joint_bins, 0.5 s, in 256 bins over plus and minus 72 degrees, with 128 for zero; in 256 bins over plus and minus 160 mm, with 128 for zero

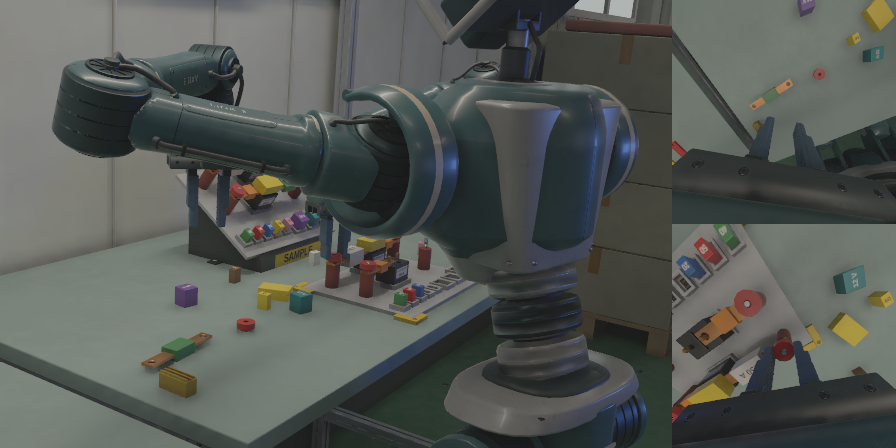R joints 103 26 -113 103 -81 70 78, 433 -82 77, -1 2 -100, 10 100 1, 27. L joints 119 70 -104 130 -73 95 34, 328 268 201, -1 1 -100, -43 -90 0, 28. Torso joints 369. Base. Camera -612 906 480, 71 -67 -24, -67 -74 7

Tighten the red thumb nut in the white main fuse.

128 127 127 128 128 127 142 0 128 128 128 128 128 128 128 64 129 128 128 128
